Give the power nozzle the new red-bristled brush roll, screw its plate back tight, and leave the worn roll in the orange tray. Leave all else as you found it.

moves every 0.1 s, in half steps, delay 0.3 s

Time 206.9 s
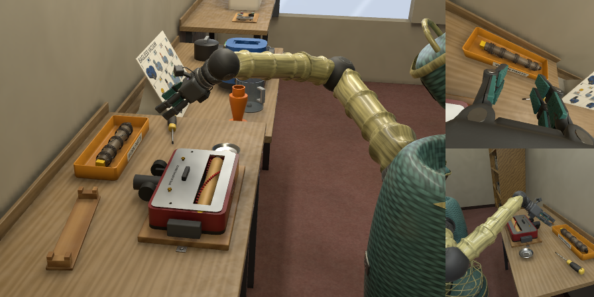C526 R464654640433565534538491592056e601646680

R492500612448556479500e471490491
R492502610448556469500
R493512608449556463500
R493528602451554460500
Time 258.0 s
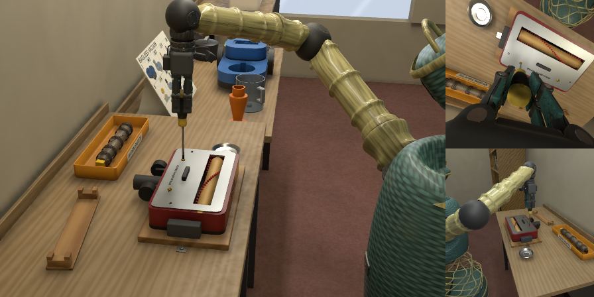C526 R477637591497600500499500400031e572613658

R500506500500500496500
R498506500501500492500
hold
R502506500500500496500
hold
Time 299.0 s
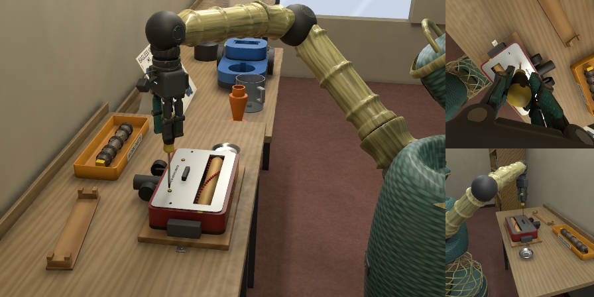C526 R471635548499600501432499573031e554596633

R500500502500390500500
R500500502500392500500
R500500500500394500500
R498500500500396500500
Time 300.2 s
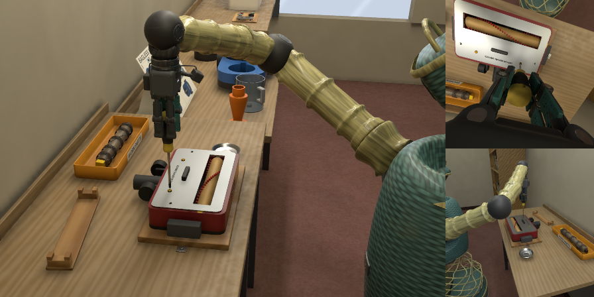C526 R470636549500600500500500400031e541618637

hold
hold
hold
R500506498502528500500e514478499
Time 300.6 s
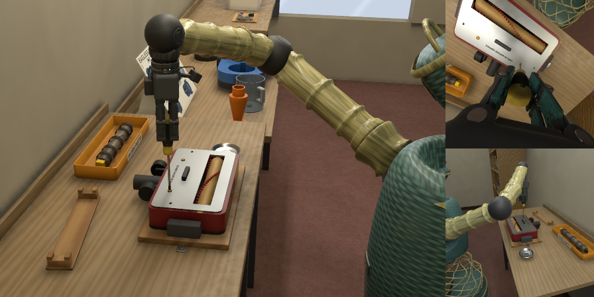C526 R470637549499600500511500401031e541618637

R502506498502558500500
R502506500502582500500
R500506500500598498500
R500506500500606498500
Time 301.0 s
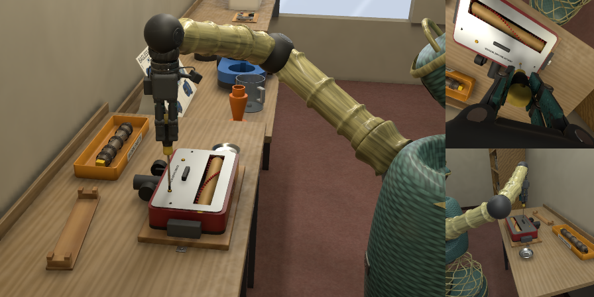C526 R471637549499600500490500400031e543614637

R502506498502606500500
R502506498502606500500
R500506498500608500500
R500506498500608500500e519472494
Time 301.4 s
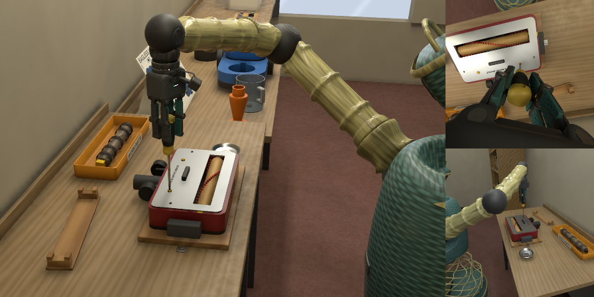C526 R471637549499600500419500441031e548607636

R500506498500608500500
R500506498500610500500
R500506498500612500500
R498506496500612498500
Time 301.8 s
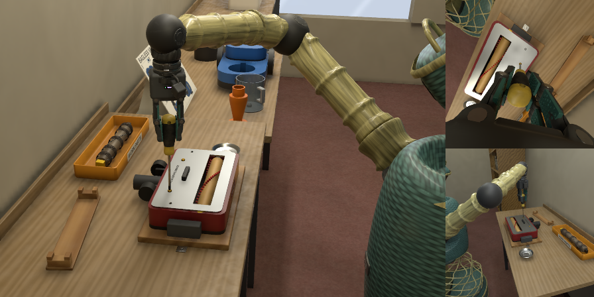C526 R471637548500600500400499507031e552600634

R498506496500612498500
R498506496502614498500
R498506498500612500500
R498506498500614500500e522462476
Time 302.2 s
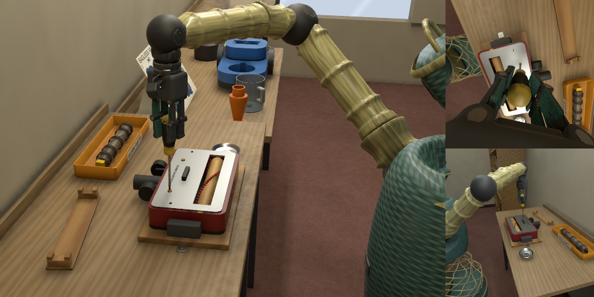C526 R471637548500600500438500578031e557591630

R496508498500614500500
R496508498500614498500
R496508498500614498500
R498508500500614500500
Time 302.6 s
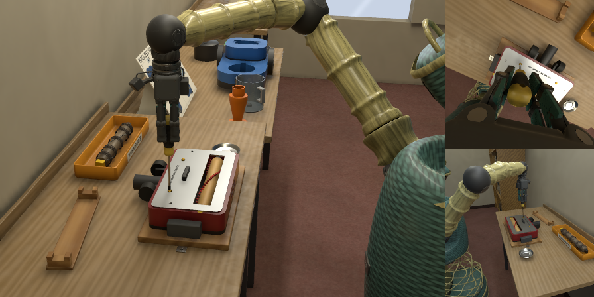C526 R471637548499600500516500599031e562582625

R498508500500614500500
R498500500500460500500
hold
R498500502
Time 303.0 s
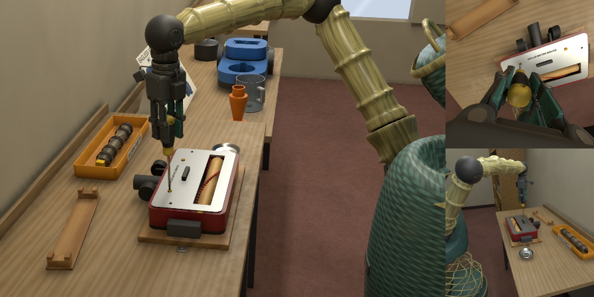C526 R471637548499600500583501555031e569572617

hold
hold
R500500498502506502500
R500500500500512502500
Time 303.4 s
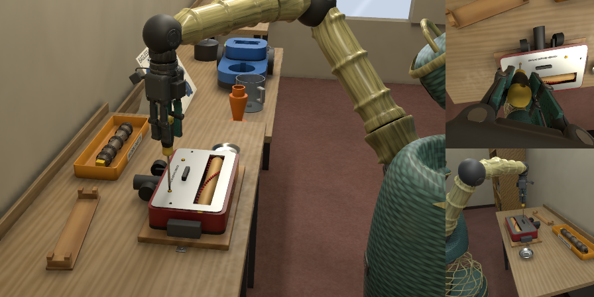C526 R471637548500600500557500582031e565577621

R502496500
R502492498
R500490498
R500488498
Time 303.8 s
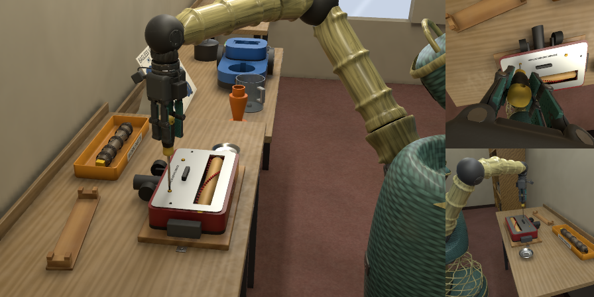C526 R471637548499600500561500579031e566576620

R500484498
R500480502
R500474518500504500500
R499470540500508500500
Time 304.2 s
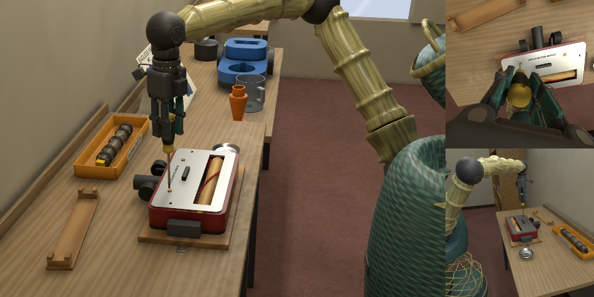C526 R471634547499600500561501579031e567575620

R494476572500512500500
R491486598500516500500
R490496614500522500500
R490498618500526500500
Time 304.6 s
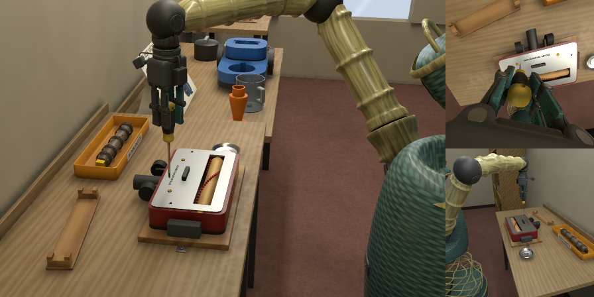C526 R471629556499600500565501576031e571575623

R490498618502530500500
R492498618502534500500
R492496618502534500500
R490498620502534500500
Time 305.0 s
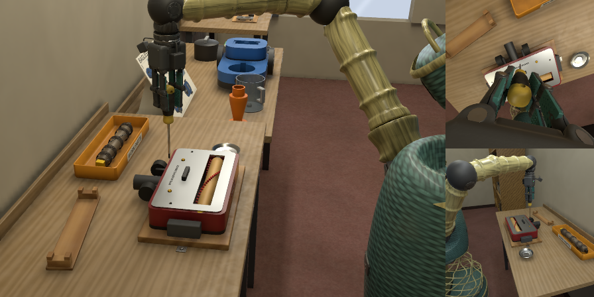C526 R469629582499600500578501562031e577579633

R490498620502536500500
R490498620502534500500
R490496618502532500500
R490498618500530500500e506522527
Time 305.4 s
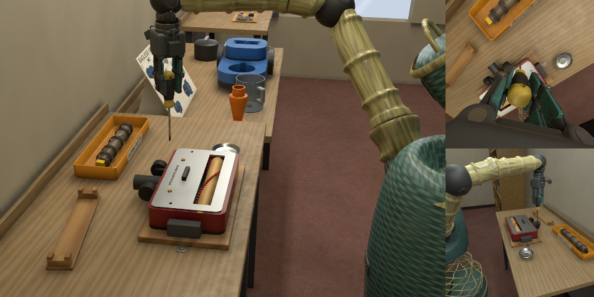C526 R467628608499600500592501540031e583583640

R490498620502528500500e502524524
R490500618500524500500e498522520
R491510608496518500500
R492528590490512499500
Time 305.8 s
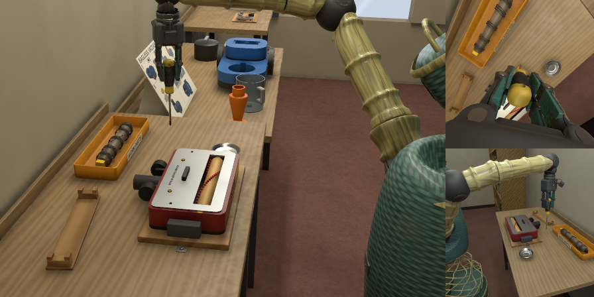C526 R466628634499600500598501518031e584588645

R492562564478506498500
R495586538468502497500
R496590524468500497500
R497578516474500498500
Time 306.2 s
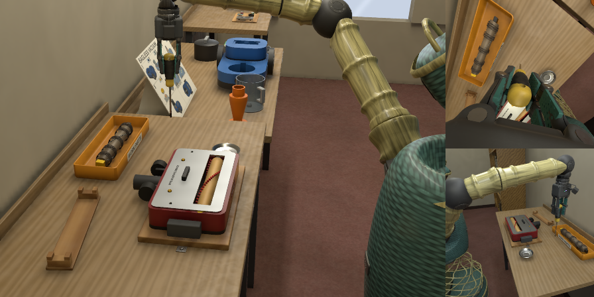C526 R464635654500600490600501508031e583596652

R499560508484500499500
R500546504492500499500
R499536512500500500500
R498534524504500500500
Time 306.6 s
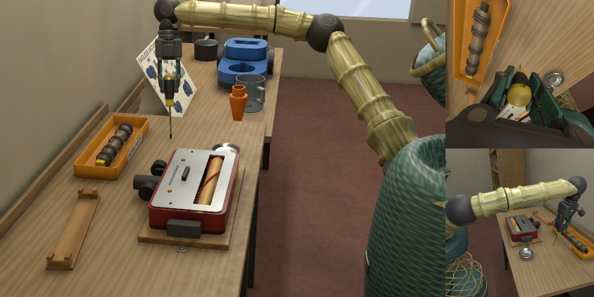C526 R464654658502596470600501508031e582608659

R495530538508500501500
R494528548512500503500
R493536552514500503500
R493542552516500501500
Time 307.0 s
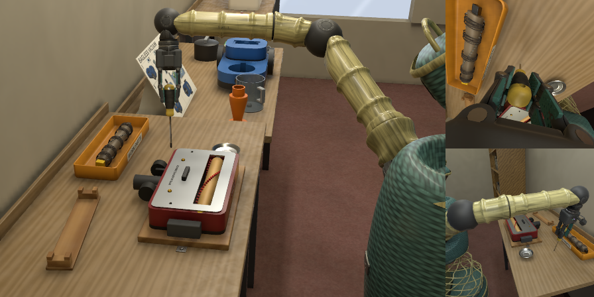C526 R463660663502596472600501508031e581611661

R494548548516500501500
R494548542514500501500
R497548538514500501500
R497552536514502501500
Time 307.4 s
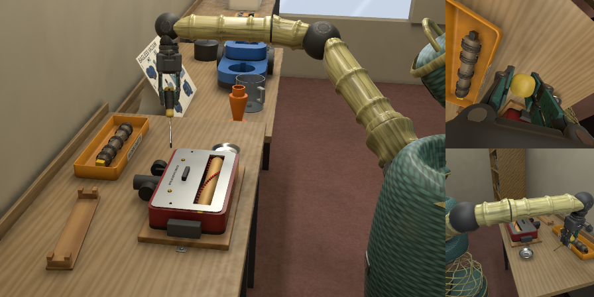C526 R462669675501598481600501509031e580613662

R495556532514500501500
R496556526514500501500
R498556520514500503500
R499556516514500503500
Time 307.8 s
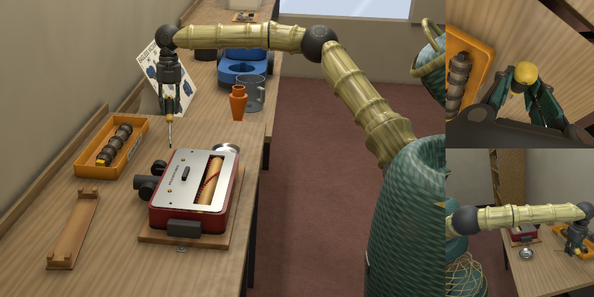C526 R461680683500599489600501508031e578616663

R499548510512500501500
R497534506510500501500
R500518502
R500506500506500501500
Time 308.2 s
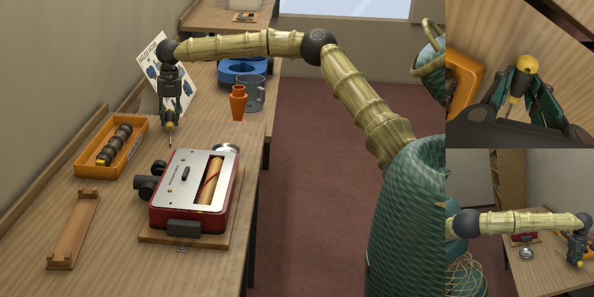C526 R461692686499600497600501508031e578619664

hold
hold
hold
R500498500500500500500
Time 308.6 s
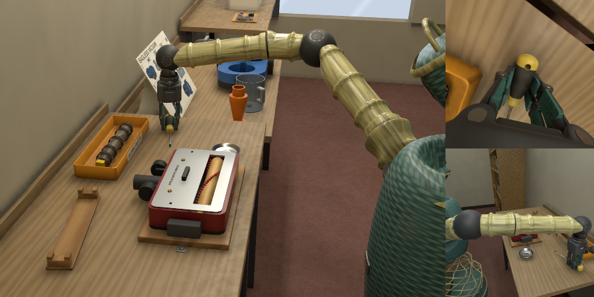C526 R461694687499600499600501508030e578619664

hold
hold
hold
R500498496500500500510
R500498498500500500505
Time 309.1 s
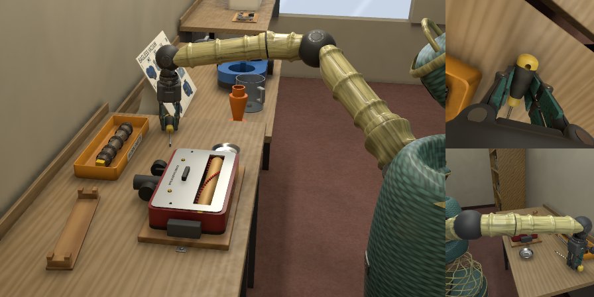C526 R461694687499600498600501508030e578620664

R500498498
hold
R500498498500500500517
hold
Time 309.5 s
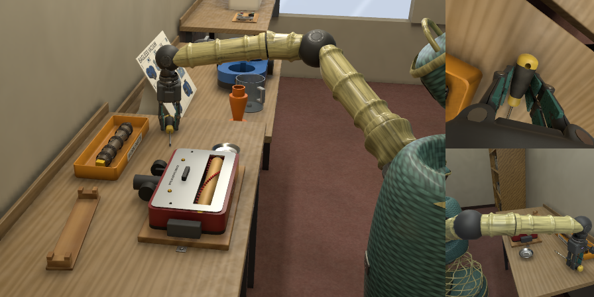C526 R461694687499600499600501508035e578619664

hold
hold
hold
R500494498502500500500
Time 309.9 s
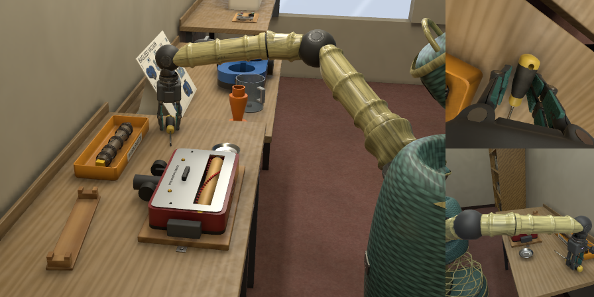C526 R461694687499600499600501508052e578619664

R502486498504500500500
R502468498
R502448498
R502432496505492506500
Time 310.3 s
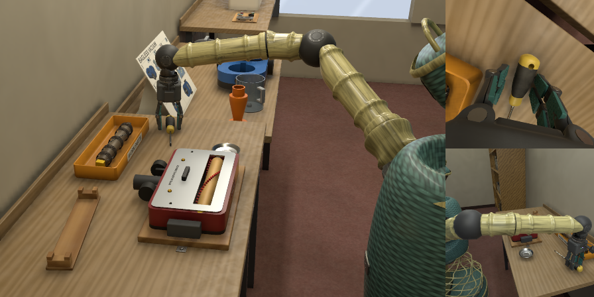C526 R461693687499600500600501508052e578619664

R504424496513482513500
R511420493520474520500
R513422489526466524500
R517430487530464527500
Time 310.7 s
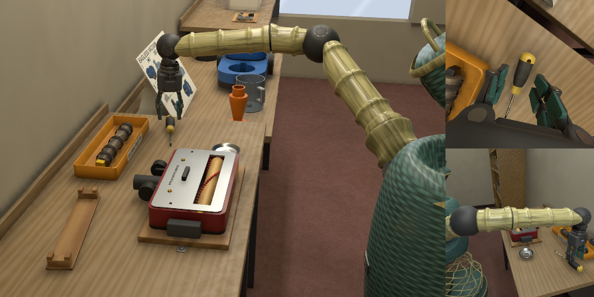C526 R462677687492599506598507518052e583614663

R521436484532464525500
R526442480536464523500
R528444478538464521500e577534533
R532446475539466517500e568574546
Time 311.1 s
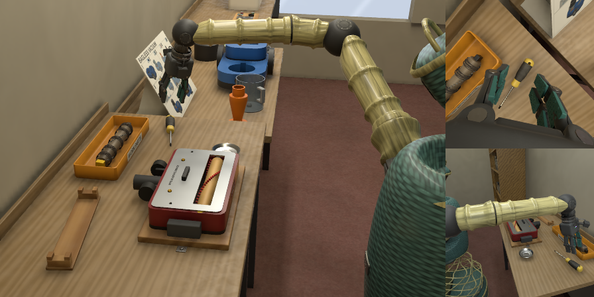C526 R465663683470592524587517547052e601611668

R536450473541470518500e558600549
R541452469539474515500e549600542
R543452468535478511500e533586531
R534462473525484508500e524568522
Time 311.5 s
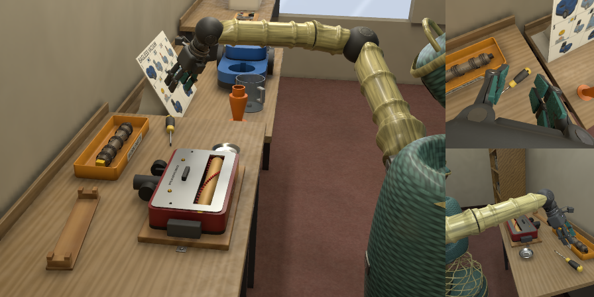C526 R473651678450577540570510570052e616625676

R526474480516492505500e511548513
R515486489e503524506
R504496496502500500500
hold
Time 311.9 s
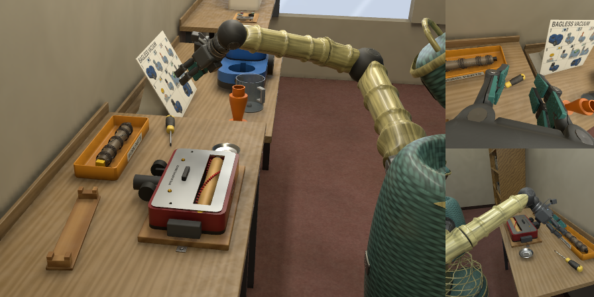C526 R479644673441567546563501578052e622640681

hold
R500500498
hold
hold
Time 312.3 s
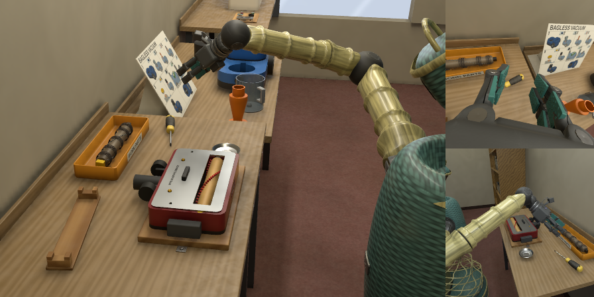C526 R480643672441566547563500578052e622641681

hold
hold
hold
hold
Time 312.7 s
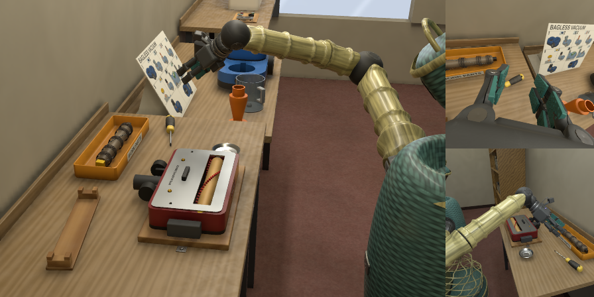C526 R480644672441566547563500578052e622641681

hold
hold
hold
hold
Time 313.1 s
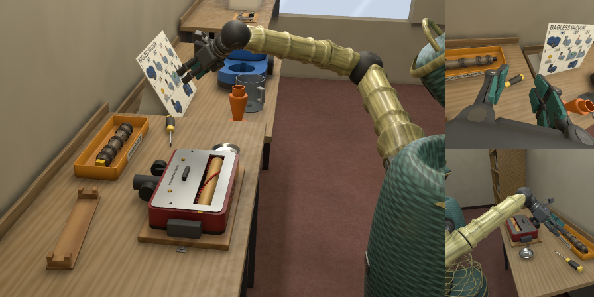C526 R480644672441566547563500578052e622641681

done
